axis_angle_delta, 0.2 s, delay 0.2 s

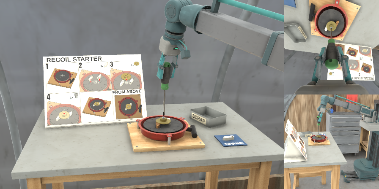R 855 468 1106, 29 9 -95, -29 96 0, 32. Camera -147 705 1341, 95 -14 -29, -15 -99 1

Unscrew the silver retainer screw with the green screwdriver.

position: 0.2 0.5 0.1; rotation: 0.00 -0.01 -1.00 67.6; gripper: 2.3
